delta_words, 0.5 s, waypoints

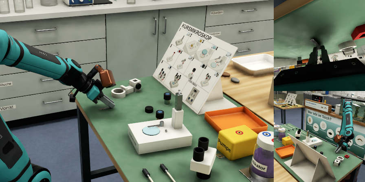R -96 665 1279, 69 70 20, -27 0 96, 14. Camera 685, 1 43 90, 100 -1 0

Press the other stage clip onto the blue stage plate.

R right 39 up 48 near 48 cw 2 close 13
